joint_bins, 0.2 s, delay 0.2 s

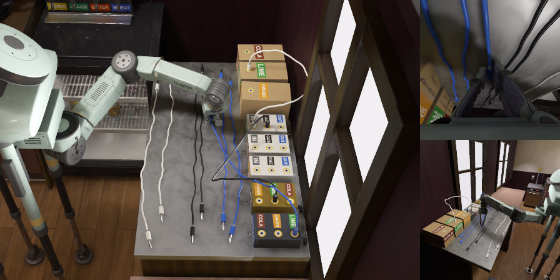R joints -60 110 89 89 88 107 50, 733 230 27, -9 39 -91, -97 -24 -1, 15. Torso joints 609. Base. Camera 693 -1164 1433, 2 67 -74, 100 0 3

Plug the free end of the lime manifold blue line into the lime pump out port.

119 130 114 127 123 120 123 0 128 128 128 128
